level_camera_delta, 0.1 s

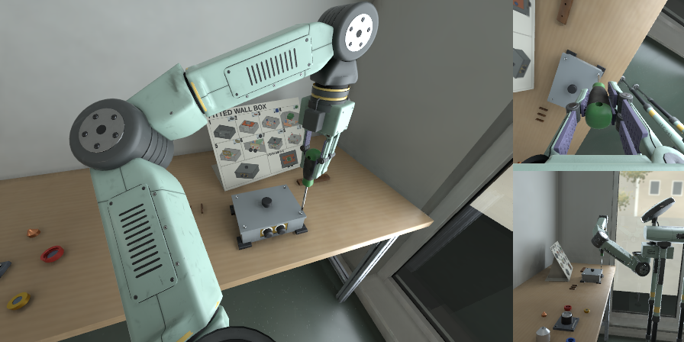R 133 246 349, 0 100 0, 67 0 -74, 30. Base. Head -16 37. Camera 490, 0 61 79, 100 0 0

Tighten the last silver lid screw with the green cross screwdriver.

R500499500500441500470 B500500500 E500500
